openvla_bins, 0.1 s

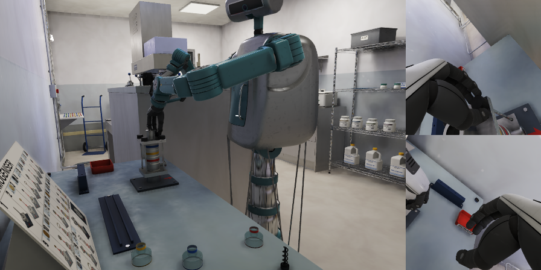R -195 -171 1276, 3 98 17, -96 8 -27, 38, tips 14 20 124, 24 73 125, 7 73 125. L -197 -10 1141, 3 98 17, 64 11 -76, 21, tips 17 -29 124, 23 -66 124, 5 -64 125. Base. Camera 393, -3 -98 -18

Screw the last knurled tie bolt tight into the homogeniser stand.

128 128 128 128 128 128 101 128 128 128 128 128 128 128 128 128 128 128 128 127 91 121 49 128 128 128 128 128 128 128 128 128 128 128 128
